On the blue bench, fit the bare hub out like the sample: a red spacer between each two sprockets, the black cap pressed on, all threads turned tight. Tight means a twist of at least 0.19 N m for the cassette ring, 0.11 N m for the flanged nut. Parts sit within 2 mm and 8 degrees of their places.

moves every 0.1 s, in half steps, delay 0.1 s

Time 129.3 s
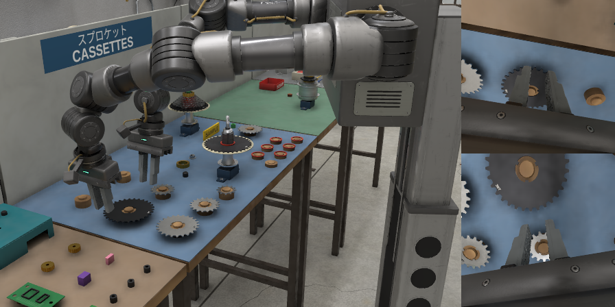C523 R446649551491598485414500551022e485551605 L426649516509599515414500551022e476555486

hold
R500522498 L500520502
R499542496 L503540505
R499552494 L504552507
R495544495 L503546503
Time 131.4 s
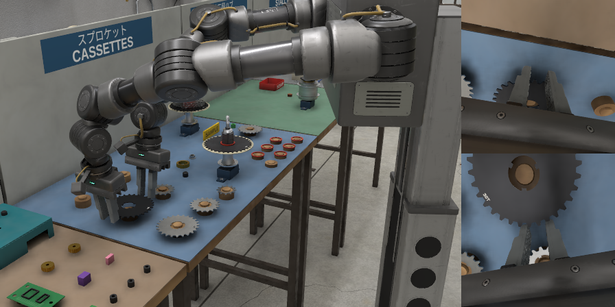C523 R445657549492599487414500550022e486557599 L428656519507599513413500550022e477560488

R521420532496490501500 L541420548503492497500
R524420534496488501500 L544424552503490497500
R522420536496488501500 L544422552503490497500
R524420536496488501500 L545424554503490497500
R524422536496490501500 L545424554503490497500
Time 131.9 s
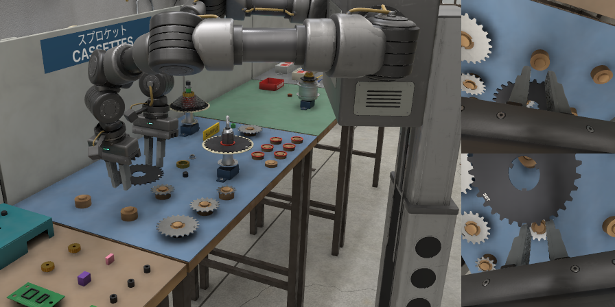C523 R451639558493599486410500543022e485541614 L436638528506599514410500543022e476546481

R524422536496488501500e517434558 L545424554503490497500
R524422536496488501500 L545424554503490497500
R526422535496488501500 L545426556506490499500
R525430531496490501500 L540432551506492499500
R520440524 L535440546
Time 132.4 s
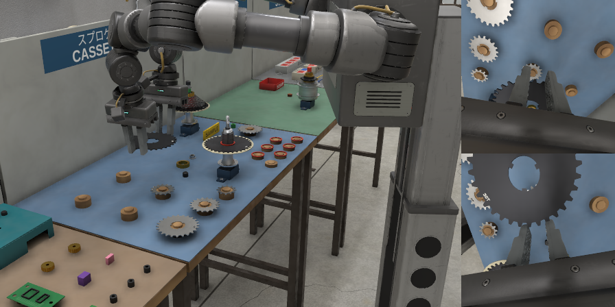C523 R457621570495599486406500535022e489525628 L445620538505599514406500534022e477535480

R516456515496496501500 L527456537503498497500
R510468506 L519470531
R504482499
hold
hold
